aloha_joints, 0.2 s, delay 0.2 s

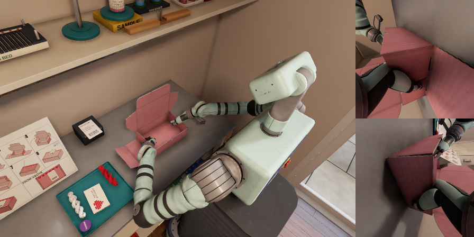R joints 31 37 -50 93 42 -42 -28, 504 -122 30, 61 -16 -77, 17 98 -6, 4, tips 8 42 101, 17 58 104, 3 60 103. L joints 22 35 -43 94 42 -29 -51, 495 121 28, 76 5 -65, -6 100 0, 0, tips 12 -34 105, 21 -44 105, 1 -44 106. Torso joints 322. Base. Camera -76 563 1017, 44 -52 -73, -69 -72 10
[0.380, 0.616, -0.757, 1.636, 0.730, -0.507, -0.885, 0.00, 0.012, -0.034, 0.105, 0.021, -0.044, 0.105, 0.001, -0.044, 0.106, 0.537, 0.645, -0.867, 1.627, 0.739, -0.741, -0.480, 0.05, 0.008, 0.042, 0.101, 0.017, 0.058, 0.104, 0.003, 0.060, 0.103, 0.322, 0.000, 0.000, 0.000]

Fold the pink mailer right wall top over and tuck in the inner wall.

[0.357, 0.604, -0.757, 1.607, 0.674, -0.423, -0.937, 0.00, 0.016, -0.063, 0.091, 0.016, -0.030, 0.098, 0.004, -0.033, 0.100, 0.535, 0.629, -0.886, 1.584, 0.710, -0.706, -0.515, 0.00, 0.017, 0.070, 0.082, 0.017, 0.045, 0.099, 0.004, 0.055, 0.102, 0.321, 0.000, 0.000, 0.000]
